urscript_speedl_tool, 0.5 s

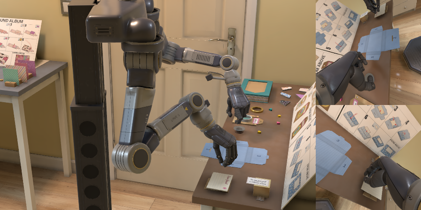R 225 794 1408, 2 100 0, 95 -2 -30, 3, tips 15 37 125, 21 53 126, 4 56 125, -12 54 122, -28 54 109. L 306 794 1736, -4 99 9, -32 -10 94, 24, tips 16 -20 106, 17 -74 108, 6 -43 74, -10 -40 66, -21 -39 59. Base. Camera 857, 0 38 92, 100 1 0

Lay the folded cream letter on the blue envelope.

speedl(in_tool([-0.027, 0.001, 0.002, 0.00, 0.00, 0.01]), a=5) # right
rq_move(115) # right
set_thumb([0.000, -0.062, -0.001]) # right
set_index([0.000, 0.062, 0.001]) # right
set_middle([0.000, 0.060, 0.000]) # right
set_ring([0.000, 0.066, 0.000]) # right
set_little([-0.001, 0.060, 0.002]) # right
speedl(in_tool([0.000, 0.000, 0.000, 0.00, 0.00, 0.00]), a=5) # left
rq_move(192) # left
set_thumb([0.000, 0.000, 0.000]) # left
set_index([0.000, 0.000, 0.000]) # left
set_middle([0.000, 0.000, 0.000]) # left
set_ring([0.000, 0.000, 0.000]) # left
set_little([0.000, 0.000, 0.000]) # left
set_base([0.000, 0.000, 0.000])
